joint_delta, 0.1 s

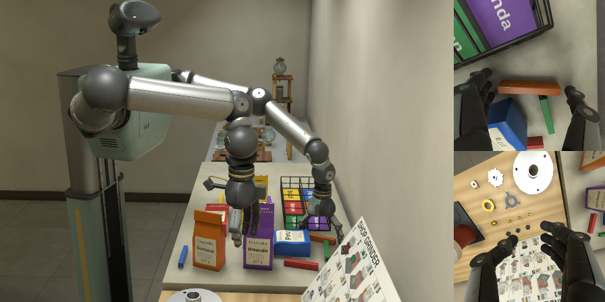R joints 127 49 -131 97 -75 21 43, 542 -357 265, 0 0 -100, 0 100 0, 38, tips 0 -29 145, 23 27 147, 0 27 147, -23 27 147. L joints 86 5 -127 44 -59 21 -52, 669 137 23, 1 1 -100, 99 -17 1, 126, tips 0 72 145, 23 -69 147, 0 -72 146, -23 -69 147. Torso joints 741. Base. Camera 843 -1321 821, -31 89 -32, 95 33 -1

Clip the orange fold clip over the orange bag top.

R500500500500500500500501t500500500i500500500m500501500r500501500 L501500500501500500500498t500501500i500500500m500502500r500500500
